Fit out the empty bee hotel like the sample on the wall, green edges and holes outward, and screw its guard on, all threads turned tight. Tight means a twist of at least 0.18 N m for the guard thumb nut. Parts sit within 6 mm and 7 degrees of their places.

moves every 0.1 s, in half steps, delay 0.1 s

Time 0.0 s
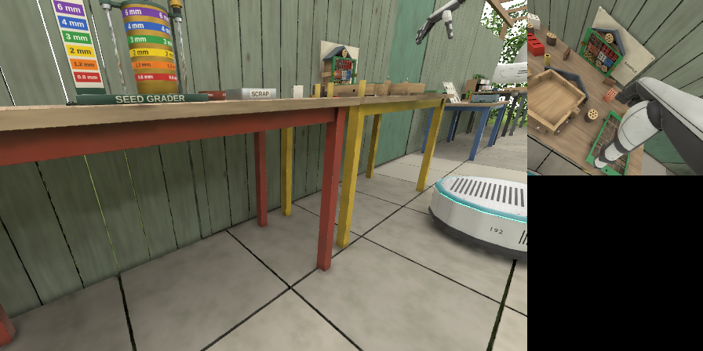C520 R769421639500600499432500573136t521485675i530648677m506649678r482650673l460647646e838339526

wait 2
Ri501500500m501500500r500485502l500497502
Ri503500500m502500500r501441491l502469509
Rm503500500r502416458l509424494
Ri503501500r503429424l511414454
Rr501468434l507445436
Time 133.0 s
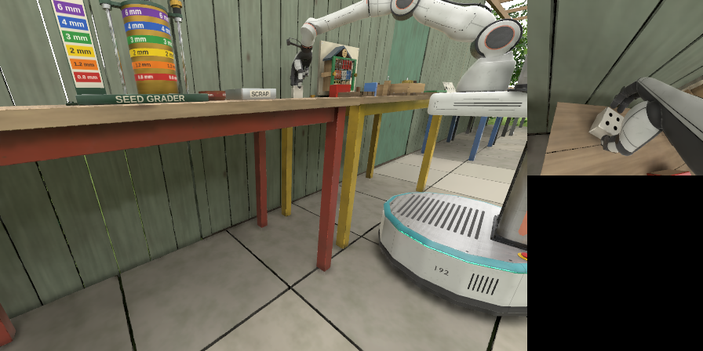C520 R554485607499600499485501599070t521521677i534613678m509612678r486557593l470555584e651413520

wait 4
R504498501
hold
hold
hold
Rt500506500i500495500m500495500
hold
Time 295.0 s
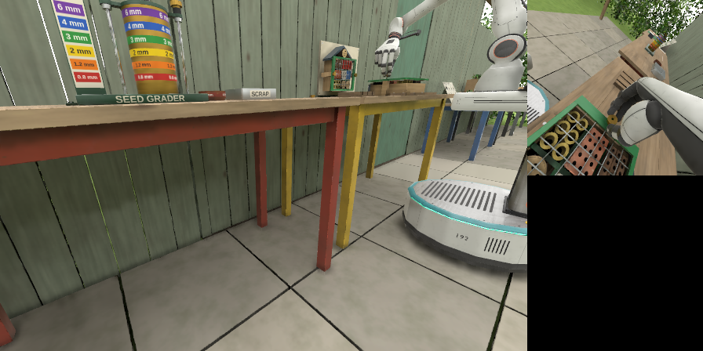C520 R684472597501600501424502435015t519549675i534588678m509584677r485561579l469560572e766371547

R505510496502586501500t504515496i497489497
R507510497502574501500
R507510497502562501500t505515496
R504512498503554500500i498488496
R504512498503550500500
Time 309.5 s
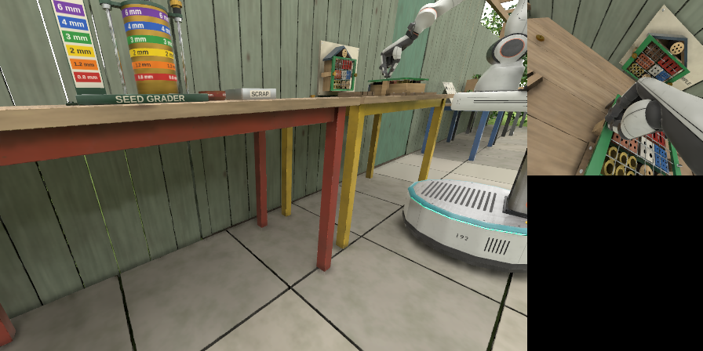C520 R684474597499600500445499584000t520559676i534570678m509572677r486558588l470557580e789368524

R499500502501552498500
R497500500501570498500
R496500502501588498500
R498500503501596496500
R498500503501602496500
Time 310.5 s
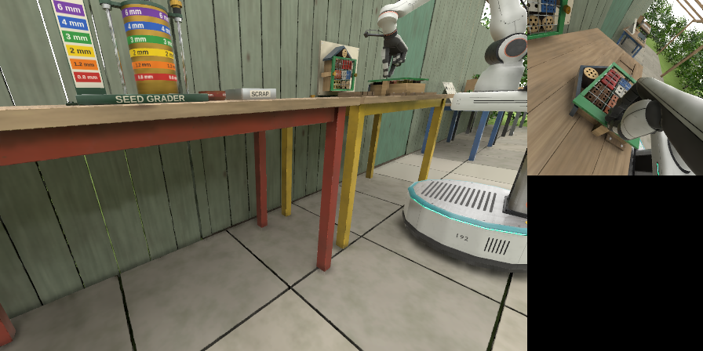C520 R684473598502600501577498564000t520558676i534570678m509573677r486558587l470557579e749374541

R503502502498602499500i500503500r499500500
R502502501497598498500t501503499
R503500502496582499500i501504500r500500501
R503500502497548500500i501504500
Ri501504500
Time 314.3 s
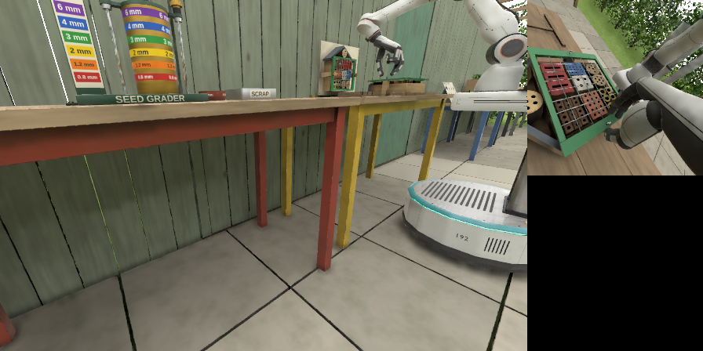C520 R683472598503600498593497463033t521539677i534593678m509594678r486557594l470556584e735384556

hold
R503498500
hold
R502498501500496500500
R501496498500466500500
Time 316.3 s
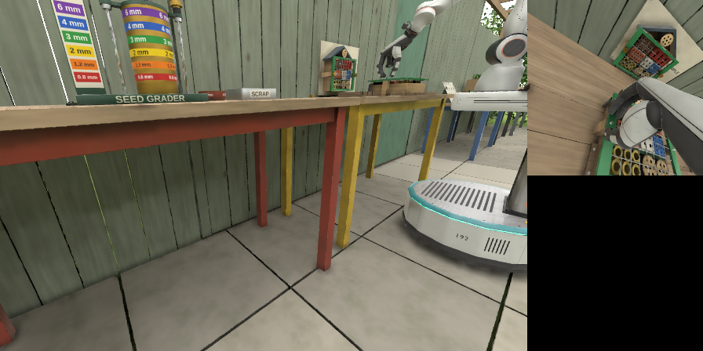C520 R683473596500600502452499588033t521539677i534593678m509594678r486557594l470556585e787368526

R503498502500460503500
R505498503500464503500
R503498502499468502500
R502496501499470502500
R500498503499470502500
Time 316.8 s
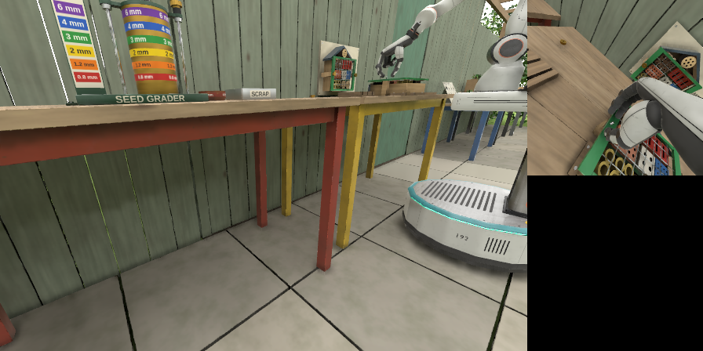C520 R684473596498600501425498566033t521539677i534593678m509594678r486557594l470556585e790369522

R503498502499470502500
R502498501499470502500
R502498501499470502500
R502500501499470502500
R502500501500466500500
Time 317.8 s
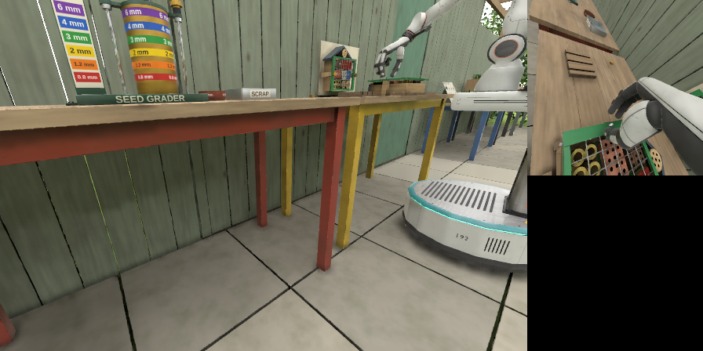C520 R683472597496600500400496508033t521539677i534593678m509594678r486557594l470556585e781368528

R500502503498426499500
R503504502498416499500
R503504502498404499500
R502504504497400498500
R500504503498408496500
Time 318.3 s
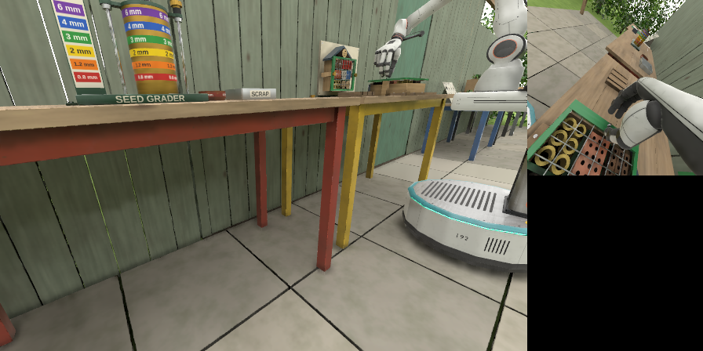C520 R683472597496600498426495433033t521539677i534593678m509594678r486557594l470556585e767370547

R500504503498432496500
R502502501498470496500
R504500501498492496500
R504500498
hold
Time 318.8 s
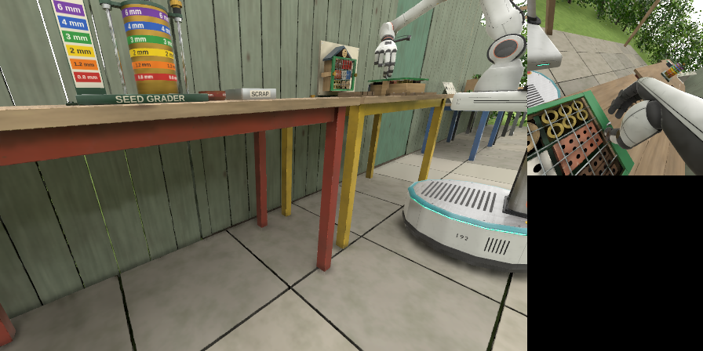C520 R683473597498600496458495409033t521539677i534593678m509594678r486557594l470556585e756376558

hold
R503498500t500504500i500496500m500497500
Rt500506500i500494500m500495500
Ri500494500m500495500
Rt500505500i499494500m500495500
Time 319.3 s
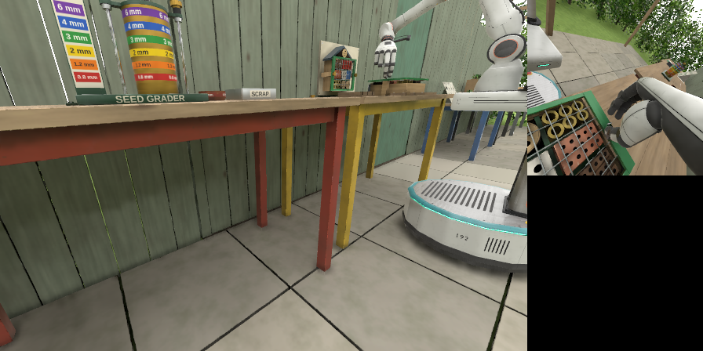C520 R683473597498600496458495409025t521543677i534589678m509590678r486557594l470556585e756376558

Rt500505500i500494500m500495500
R503498500t500505500i500494500m500495500
Rt500505500i500494500m500495500
Rt500505500i500494500m500495500
Rt500505500i500493500m500495500
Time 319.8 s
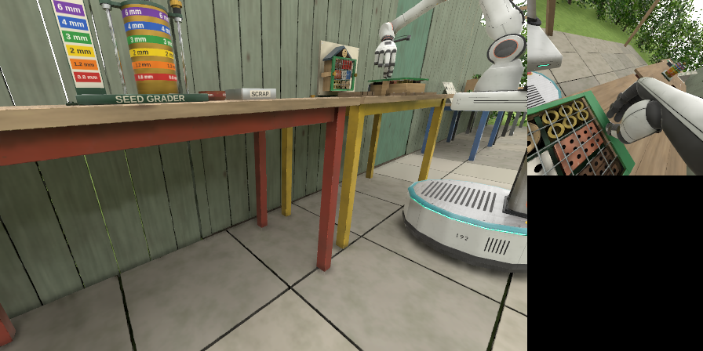C520 R683473597498600496458495409009t521551677i534580679m509583678r486557594l470556585e756376558

Rt500505500i500494500m500495500
Rt500500499m500495500
Rm500495500
R503500500500506500500t500506498i499497499m500499499r500500499l501500499
R503500500500536500500t500510498i499496498m500499498r500500497l501500497
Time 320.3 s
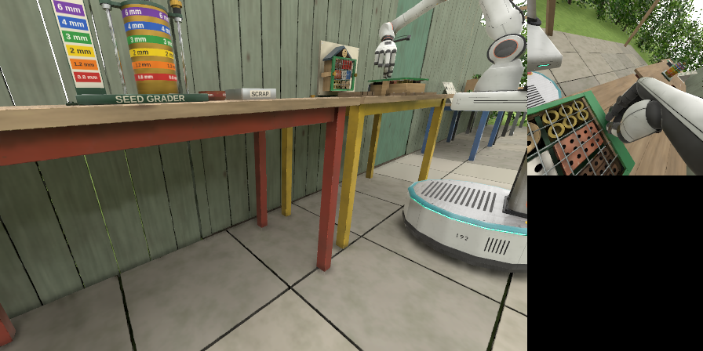C520 R683473598498600496458495409000t521552676i534573679m509575678r486557594l470556585e756376558

R506498499500570500500t500509499r500500496l501500496
R507496497502592501500r500500496
R507498497502600501500r500501497l500501497
R505498496500594503500t502505498
R503498495503588502500t502505498i499498500r499501498
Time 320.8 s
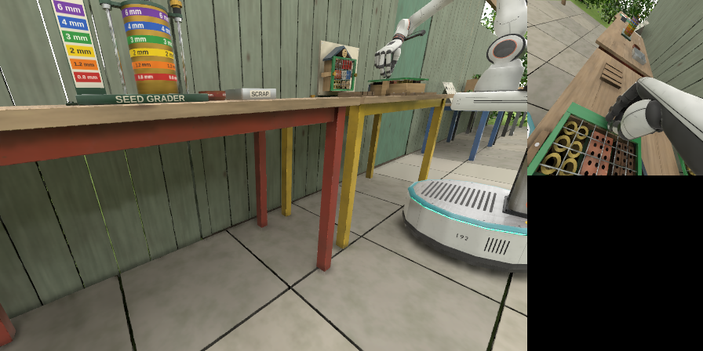C520 R684473598498600496409497460000t520557676i533571677m509575676r486557589l470556580e768370545

R502498497503576502500
R502496497503560502500
R501498498503552502500
R501498498504548501500
R500498497503546500500
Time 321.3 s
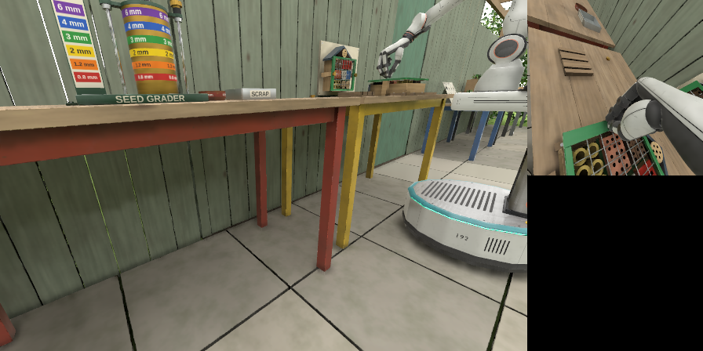C520 R685474598497600498402498520000t520558676i533571678m509575676r486558588l470557579e781368528

R500498497503540500500t502505499i500497499m500499500
R500498500502534501500r500501499l501500499
R500496500502532501500
R498498499503530500500
R498498499503530500500t501505499
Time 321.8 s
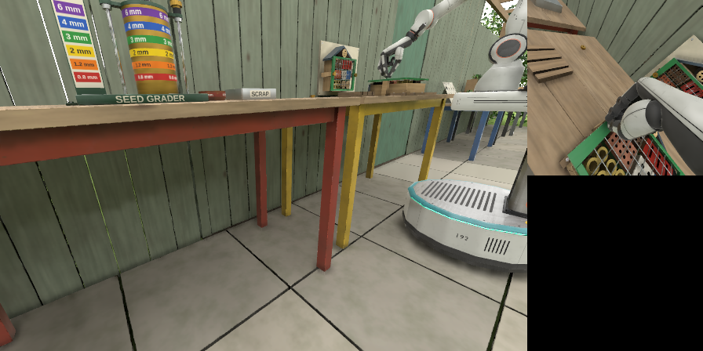C520 R685474597497600499415498552000t521559676i534570678m509575677r486558587l470557578e787368523

R500498500503530500500t501504499
R500498500500530500500
R498498499500530500500t502504499i499497499m500499500
R499498502501530498500
R499500502501536498500
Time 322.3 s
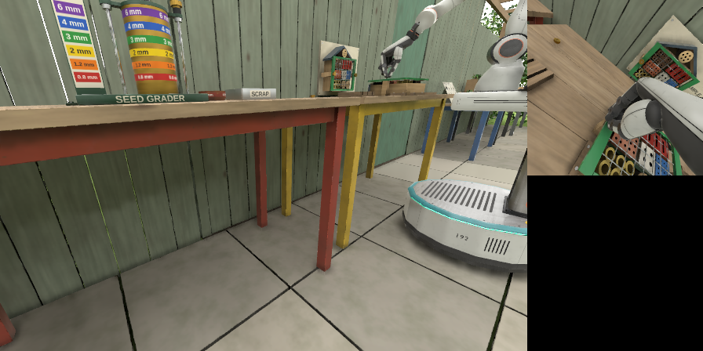C520 R685474597498600500431498572000t520559676i534571678m509574677r486558587l470557578e790369522

R499500502501540498500
R499498502503544500500l500500501
R499498502503544500500
R499498502501554498500
R499500502500574497500
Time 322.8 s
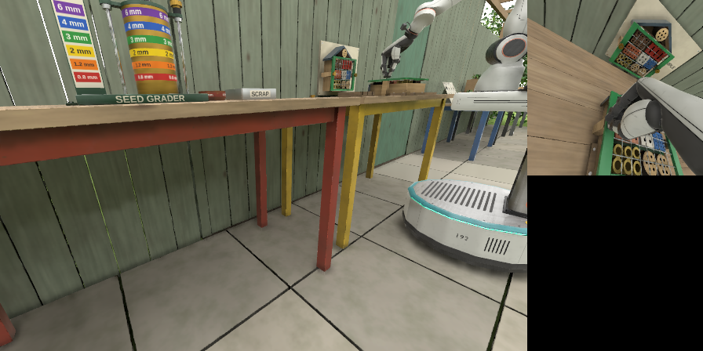C520 R685474597499600501467498594000t521559676i534570678m509574677r486558587l469557579e787368526

R496500502500592497500
R496500502501600498500
R498500503501604496500
R498502503501604496500
R499502504498602496500
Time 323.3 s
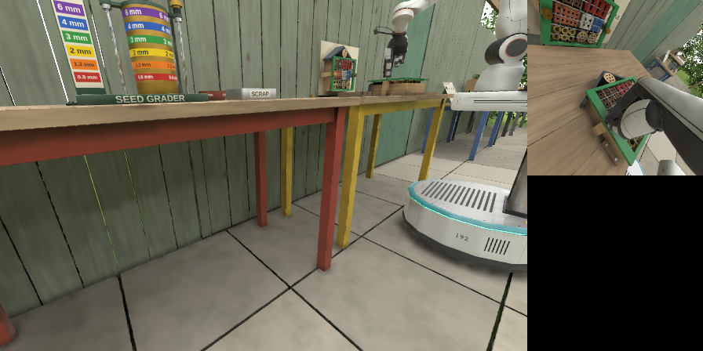C520 R684473597501600501551498586000t520559676i533569678m509574677r486558587l469557579e764369534

R502502504498604496500
R502502504498604499500
R502502504498602499500
R503502502497600498500t502503499l501500499
R503502502497596498500i500499499m499500500
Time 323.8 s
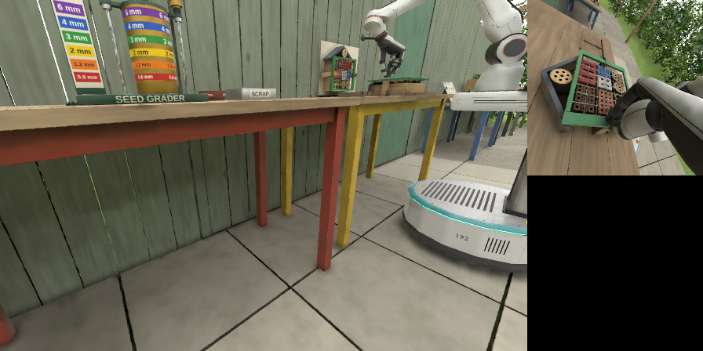C520 R683473598503600499600497507000t520558676i533570678m509574677r486558587l469557579e740379547

R505502503498578499500t502503499r500500499
R503500502497540500500t502505499i500499500m500499500r500500499
R504500501r500500501
Rr500500501l500500501
hold
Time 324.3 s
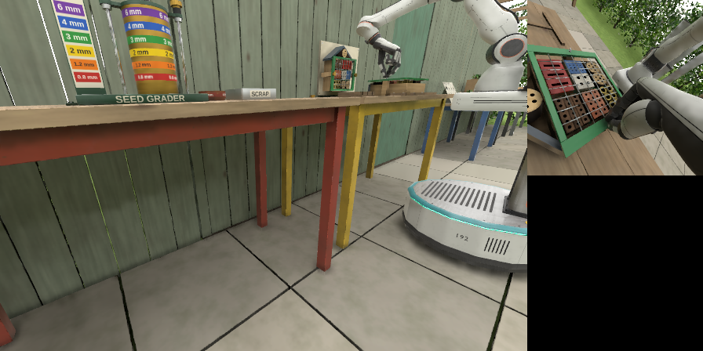C520 R683473598503600497593496463000t520558676i534570678m509574677r486558586l470557578e735385556

R504500501500500500500
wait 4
R503494500r500500499l501500499
R503486500r500501498l501500498
R503482500t501503499r500501497l501501497
R503484500i499502499r500500499l500500499
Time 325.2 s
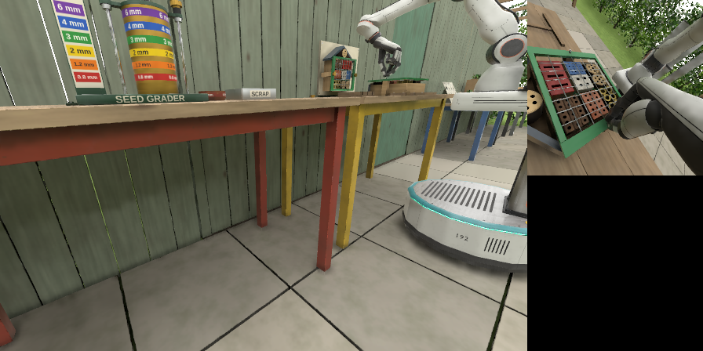C520 R683472598503600497593496463000t520559676i534570678m509574677r486559586l470557578e735385556

R503490500t501502499i500502500r500500501l500500501
R503496500
Rt501503500i500499500
Rt501502500i499499499
Rm500499500
Rt501497500i500505501m500504501r500499502l501499502
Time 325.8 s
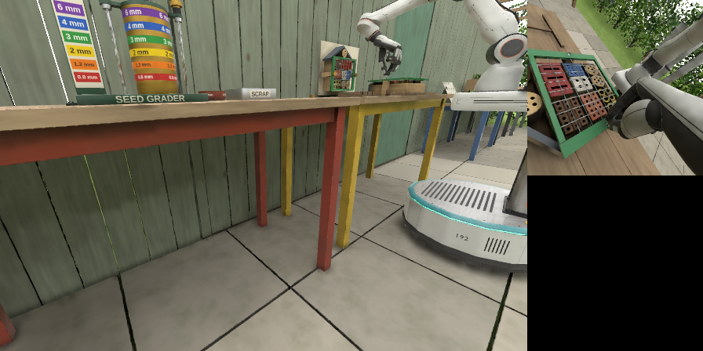C520 R683470598503600497593496463000t520559677i534572678m509574677r486559586l469557578e735385556

Rt501487500i499506499m500512500r500498504l501498504
Rt501481500i501518500m500520501r500497505l501499505
Rt500484500i500515500m500515500r500498504l501499504
Rt500491500i501514501r500500503l500500503
hold
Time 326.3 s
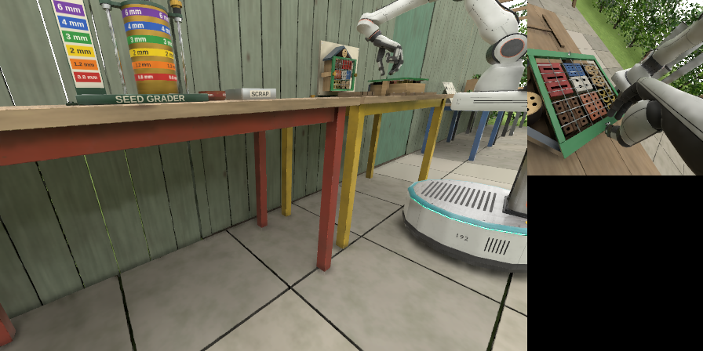C520 R683470598503600497593496463026t521543676i534588678m509592678r486556592l470556583e735385556

Rr500501502
hold
hold
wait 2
R501510496502500501500
R497520493
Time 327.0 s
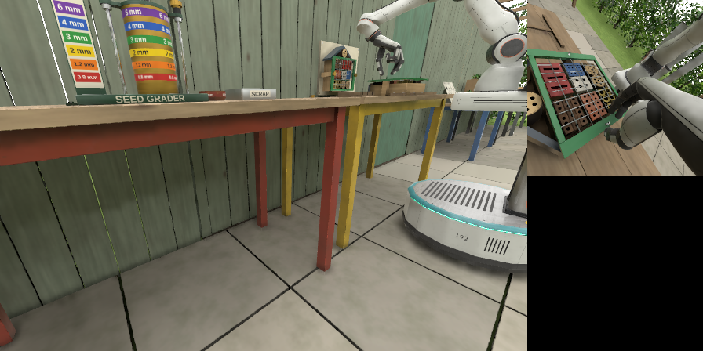C520 R683470598503600497593496463033t521539677i534594678m509593678r486557594l470556585e735385556

R499516494502498501500
hold
hold
hold
R503498500500466500500
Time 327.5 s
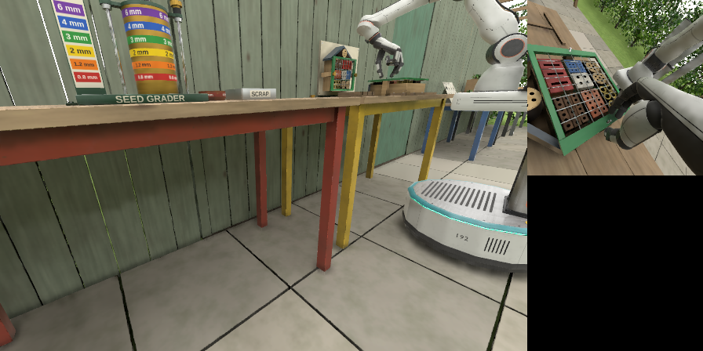C520 R683473597503600498593497464033t521539677i534594678m509594678r486557594l470556585e735385555

R504496501500430500500
R504492498500408500500
R504494501500398500500
R504494501502396501500
R506496499502394501500
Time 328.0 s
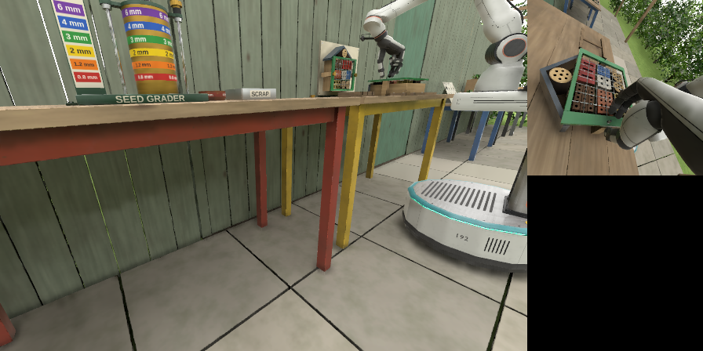C520 R683473597503600499597497526033t521539677i534594678m509594678r486557594l470556585e741378546

R505496496502396501500
R504496498502398501500
R504496498503398502500
R505496496503398502500
R505496496500402503500
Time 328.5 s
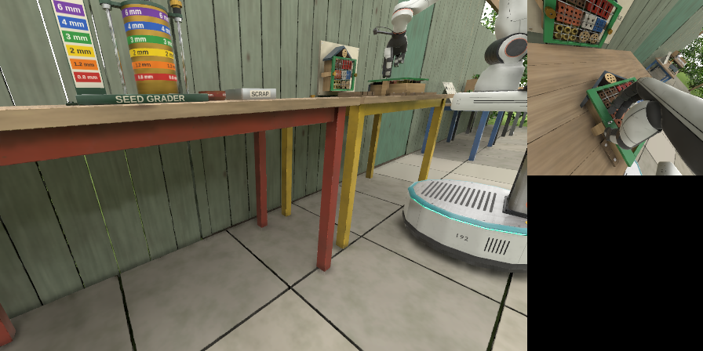C520 R684473598502600501532499595033t521539677i534594678m509594678r486557594l470556585e767369534

R506496499500404503500
R504496501502420504500
R504496501502444504500
R504496501500456503500
R504498501500460503500
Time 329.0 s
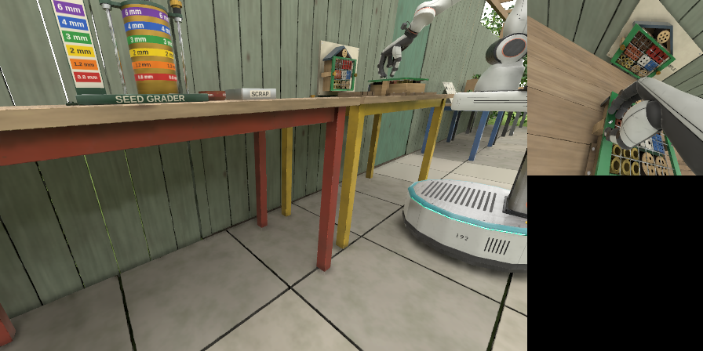C520 R684473597500600501456499590033t521539677i534594678m509594678r486557594l470556585e788368525

R503498502500460503500
R502498501499464502500
R500496503499468502500
R502496504500470503500
R503498502500470503500
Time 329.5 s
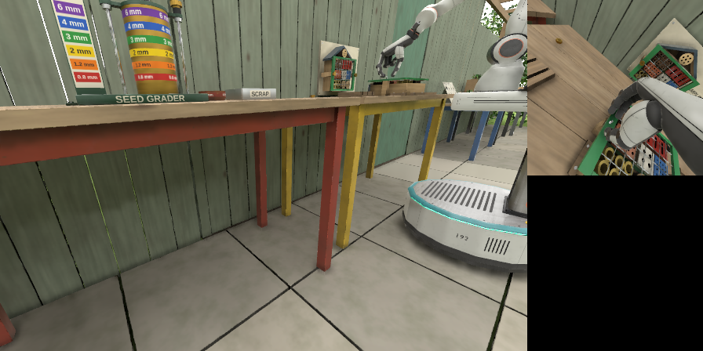C520 R684473597499600501428498569033t521539677i534594678m509594678r486557594l470556585e790369522

R503498502499470502500
R500498503499470502500
R502498501499470502500
R502500501499468502500
R502500501497466500500
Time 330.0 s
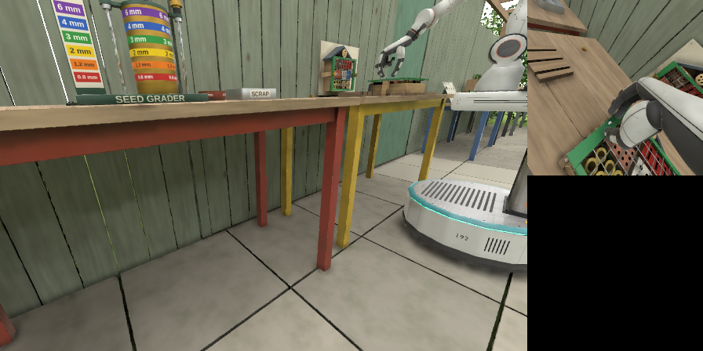C520 R684473597497600501411497545033t521539677i534594678m509594678r486557594l470556585e788368522

R502500501498460499500
R502498501500454500500
R503498502499452502500
R502500504499448502500
R502502504500436500500
